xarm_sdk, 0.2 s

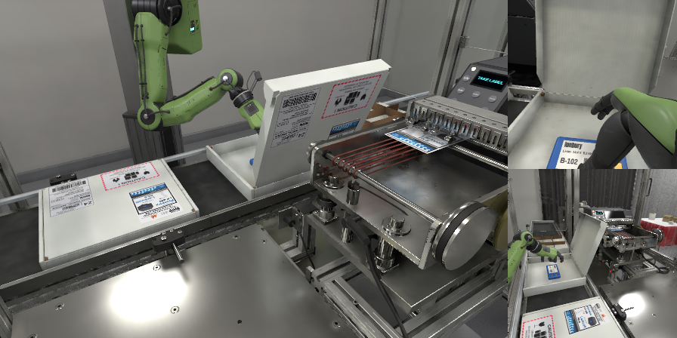R 495 -281 92, 39 26 -88, 55 -84 0, 92, tips 15 -6 124, 24 100 125, 6 100 125, -10 40 66. Camera 713 -1231 547, -25 83 -50, 96 28 -3
arm.set_servo_cartesian([494.6, -280.9, 91.9, 179.9, -27.9, 33.4])
arm.set_gripper_position(811)
arm.move_thumb(14.9, -6.2, 124.0)
arm.move_index(23.7, 100.3, 125.0)
arm.move_middle(6.3, 100.3, 125.4)
arm.move_ring(-10.2, 39.9, 66.0)

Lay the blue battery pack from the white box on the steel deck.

arm.set_servo_cartesian([494.0, -281.9, 58.2, 180.2, -28.4, 34.8])
arm.set_gripper_position(813)
arm.move_thumb(15.0, -6.4, 124.0)
arm.move_index(24.4, 100.2, 125.5)
arm.move_middle(6.1, 100.3, 125.8)
arm.move_ring(-10.1, 39.3, 66.6)
